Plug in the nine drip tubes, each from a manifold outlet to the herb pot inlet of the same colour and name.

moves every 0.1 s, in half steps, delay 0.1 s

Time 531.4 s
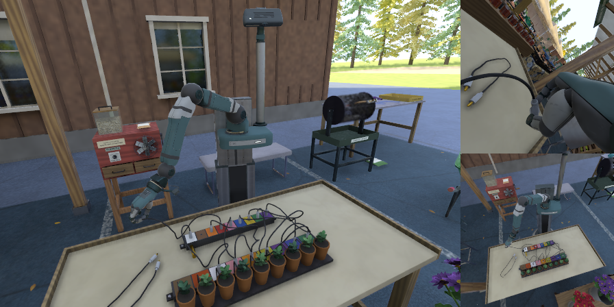C522 R400646437471594481451468419003t519533607i519557609m506545562e455533508

R558430507462534454500
R558430505462534454500
R560434504462532454500
R564438496464528454500
R568442487466524457500
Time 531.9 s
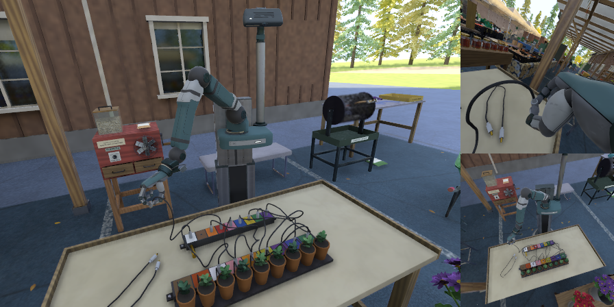C522 R417628438499588452418472450003t519533608i518557609m506545562e464516515

R577450468468520457500t501520487i505479484
R583460451471514460500t500516490i504482487m500500499
R585474439477508463500t499512492i503485490m500501498
R584488433481502470500m500500499
R581512428488496477500t500514491i503483488
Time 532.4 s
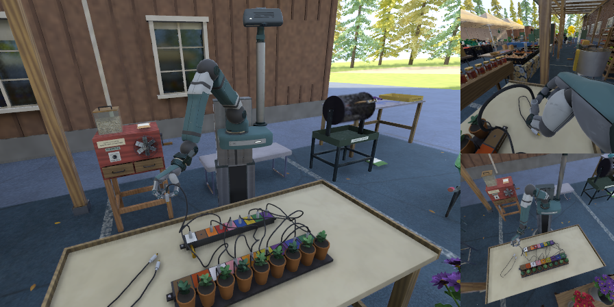C522 R437617427520570431406494467003t519533607i519557609m506546561e474509515

R573534427492490486500t501516490i503481486m500500501
R567556427497488495500t502518489i504480485
R560570432498486498500t502520487i504478482m500500501
R548582444500488500500t502521486i505477481
R535594456500492500500i505477482
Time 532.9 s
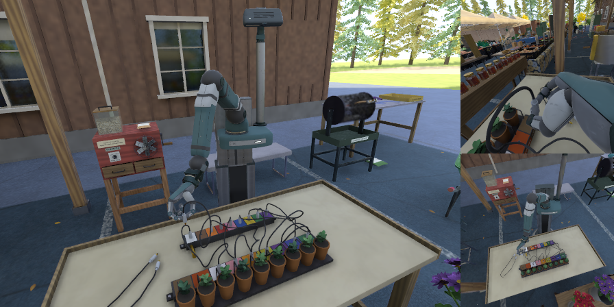C522 R455629408532564430409500459003t518533607i519557609m506545562e479520503

R523606468500494500500
R516612472
R518606471500496502500
R521592463500494502500
R525572456500494502500
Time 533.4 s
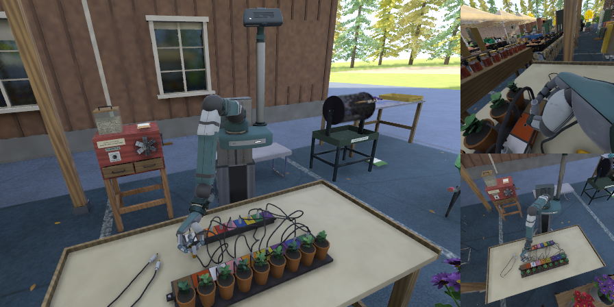C522 R462656399535564432411500454003t518533607i519557609m506545562e480544490

R525556454500494500500
R519536463500496500500
R511520476
R504508489500498500500t502520488i505478483
Rt501516490i504481486m500500499
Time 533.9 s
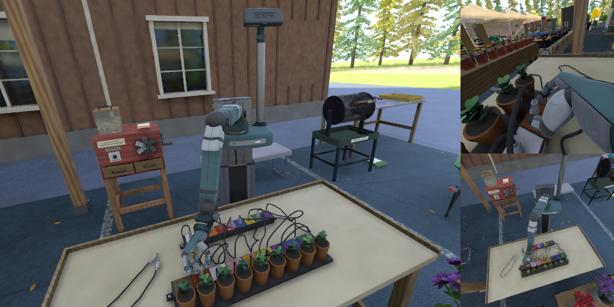C522 R467667390538564434413500450003t518533607i519557609m506545562e483560486

Rt500511493i503485489
Rt500509494i503487491
hold
R498504502m500500501
R495508503500502500500
